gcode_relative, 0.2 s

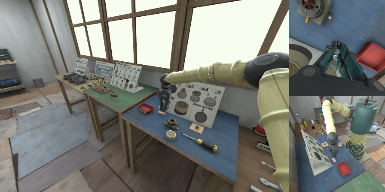R 874 -115 76, -1 0 -100, 39 92 0, 13. Base. Camera 142 4 552, 89 4 -46, 5 -100 0

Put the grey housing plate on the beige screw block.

G91 G1 X13.2 Y5.8 Z-15.3 A-0.1 B-0.1 C-8.7 S0.0
